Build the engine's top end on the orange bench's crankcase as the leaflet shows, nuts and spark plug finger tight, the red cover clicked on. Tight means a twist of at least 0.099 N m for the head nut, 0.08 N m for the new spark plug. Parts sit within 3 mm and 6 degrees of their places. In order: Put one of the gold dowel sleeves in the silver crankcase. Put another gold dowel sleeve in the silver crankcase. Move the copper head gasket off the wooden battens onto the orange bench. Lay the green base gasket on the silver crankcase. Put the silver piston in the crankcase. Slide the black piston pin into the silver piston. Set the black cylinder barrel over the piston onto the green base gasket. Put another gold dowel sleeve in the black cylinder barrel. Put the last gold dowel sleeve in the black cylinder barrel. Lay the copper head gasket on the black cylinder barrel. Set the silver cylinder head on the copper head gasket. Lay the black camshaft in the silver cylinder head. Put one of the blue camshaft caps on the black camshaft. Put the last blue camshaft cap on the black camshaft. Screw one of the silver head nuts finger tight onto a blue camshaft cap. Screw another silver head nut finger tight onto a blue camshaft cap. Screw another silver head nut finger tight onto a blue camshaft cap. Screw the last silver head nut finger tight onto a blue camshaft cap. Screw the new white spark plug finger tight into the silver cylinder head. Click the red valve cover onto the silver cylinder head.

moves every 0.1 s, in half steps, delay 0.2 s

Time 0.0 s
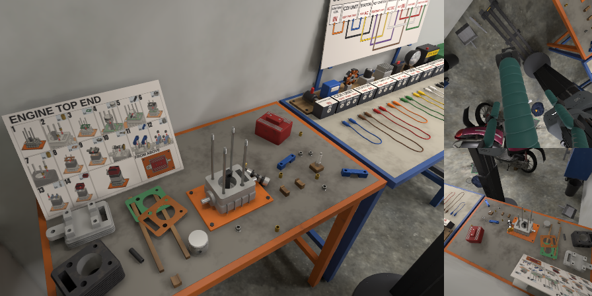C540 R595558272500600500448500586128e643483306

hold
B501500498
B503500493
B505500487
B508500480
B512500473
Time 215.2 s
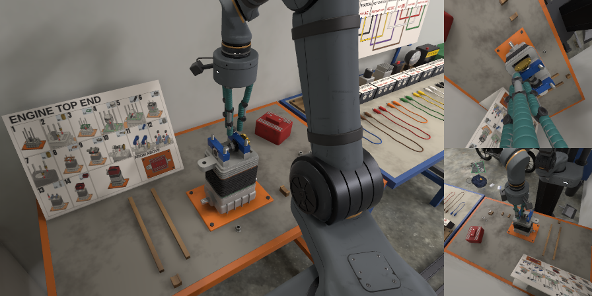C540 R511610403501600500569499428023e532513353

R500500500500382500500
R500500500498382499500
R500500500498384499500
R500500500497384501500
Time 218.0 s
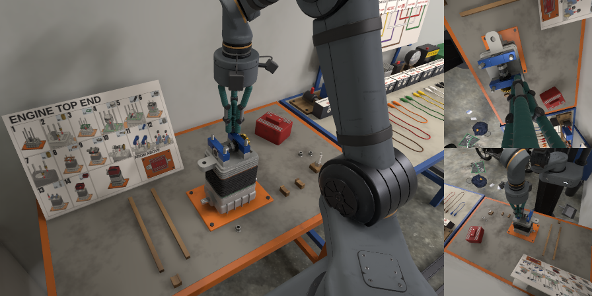C540 R511610403501600501414500552012e539515355

R498500499500616500500
R496500498500616500500
R496500498502616501500
R496500498502616501500
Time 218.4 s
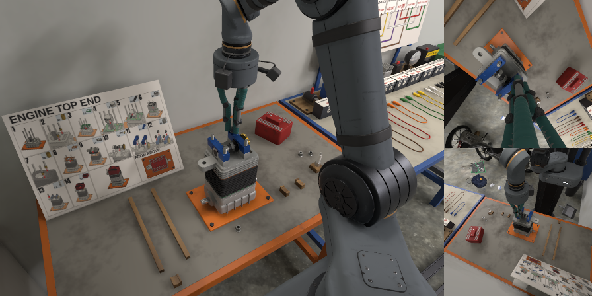C540 R511610403501600500456500590012e538516355

R496500498502616501500
R496500498499618502500
R496500498501618503500
R496500498502616501500
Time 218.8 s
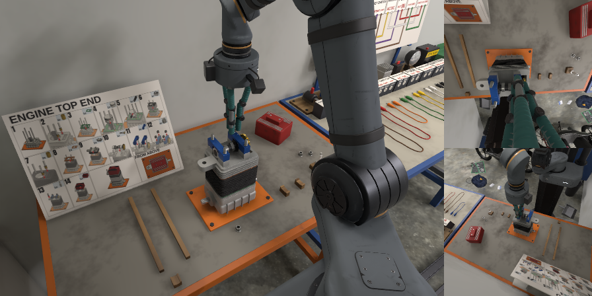C540 R511610403501600500540499592012e537515355

R496500498502616501500
R496500498501618503500
R496500498501618503500e498498499
R496500498500616500500
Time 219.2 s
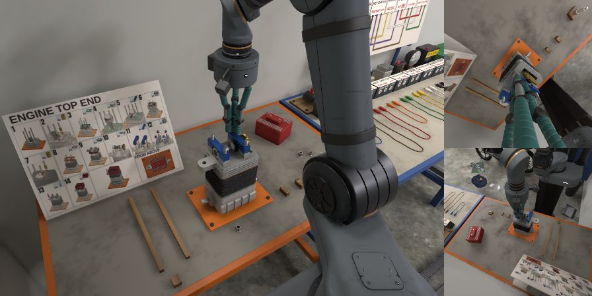C540 R511610403501600501596499528012e535514354

R496500498500616500500
R496500498502616501500
R496500498502616501500
R496500498502618501500
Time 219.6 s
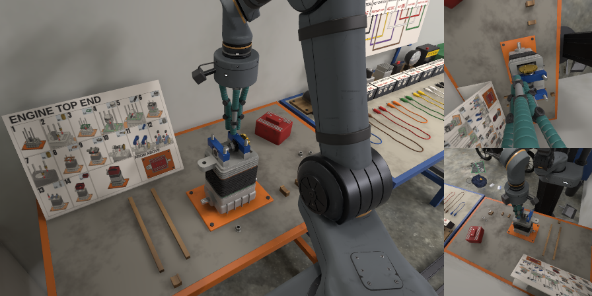C540 R511610403501600500583500444012e534513354

R496500500502618501500
R496500500502616501500
R496500500502616501500
R496500498502616501500
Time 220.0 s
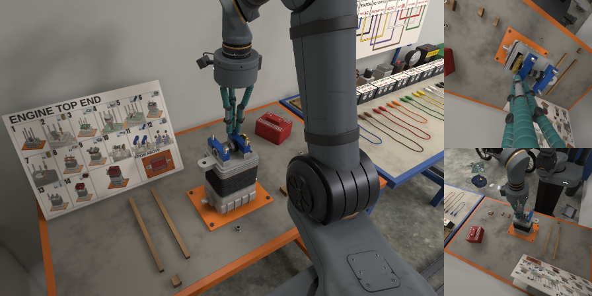C540 R511610403501600501521500402012e531513353

R496500498502618501500
R496500498502610501500
R496500498500568500500
R496500498500524500500
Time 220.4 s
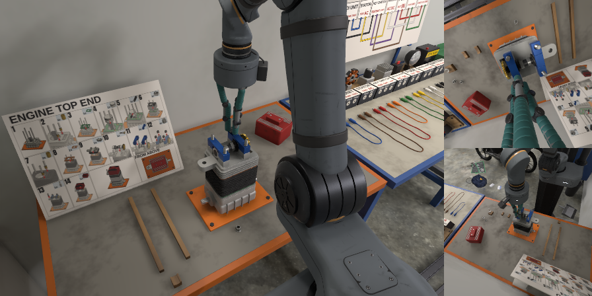C540 R511610403501600501431501428012e528513351

hold
hold
R498500499500498500514
R498500499500498500511
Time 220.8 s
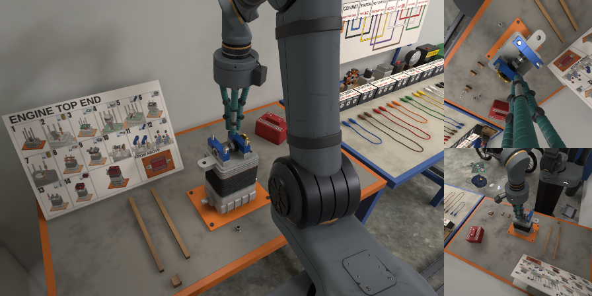C540 R511610403501600501412501452012e527513351

hold
hold
R499500502500492500500
R500500500500452500500
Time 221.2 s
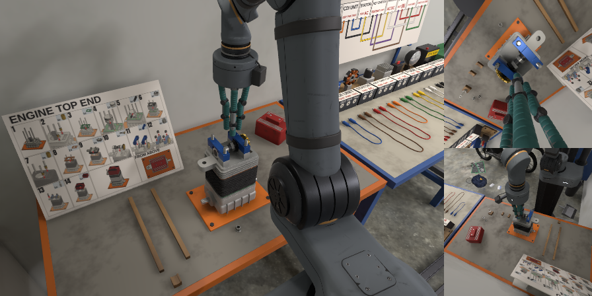C540 R511610403501600501412501452021e527513351

R500500500500408500500
R500500500498388499500e520500508
R500500500498384499500
R502500501497384501500
